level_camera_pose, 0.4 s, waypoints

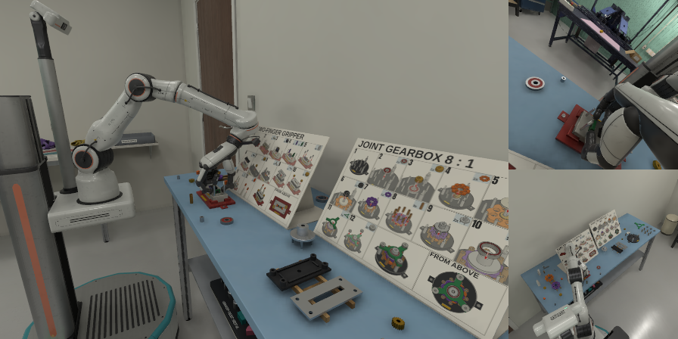R -146 355 965, -3 100 -1, -89 -3 -45, 16, tips 24 40 155, 24 93 156, 9 61 105, -14 57 93, -31 56 84. Base. Camera 387, 0 26 96, 100 1 0
R464589491497600499411497455016t500500500i500500500m500500500r500500500l500500500 B500500500

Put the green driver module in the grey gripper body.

R464583491497600499411497455018i500501500m500501501r500500501l501500501
